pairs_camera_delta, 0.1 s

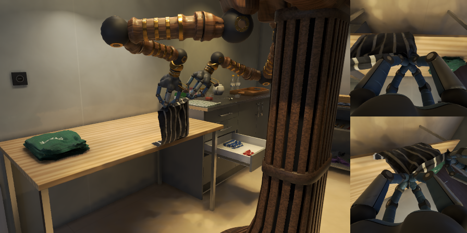R 93 -125 1529, -58 81 10, -81 -57 -13, 1, tips 0 -11 175, 10 2 174, -1 10 174, -10 -3 173. L -56 -68 1386, -27 84 47, -1 48 -88, 5, tips 0 14 174, 9 -1 171, -1 -11 172, -5 2 168. Base. Camera 1319, 0 -98 -22

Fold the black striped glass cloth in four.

R: position x=+0 y=+0 z=+1 rotation rx=-0.1 ry=+0.0 rz=+0.1 grip=-1 thumb thumb_x=+0 thumb_y=+22 thumb_z=-17 index index_x=-31 index_y=-2 index_z=-26 middle middle_x=+1 middle_y=-34 middle_z=-28 ring ring_x=+32 ring_y=+3 ring_z=-27 | L: position x=+0 y=+0 z=+1 rotation rx=-0.1 ry=+0.0 rz=+0.0 grip=-5 thumb thumb_x=+0 thumb_y=-21 thumb_z=-15 index index_x=-28 index_y=+1 index_z=-22 middle middle_x=+1 middle_y=+29 middle_z=-22 ring ring_x=+22 ring_y=-2 ring_z=-17 | base forward=-12 left=+4 turn_left=+0.1
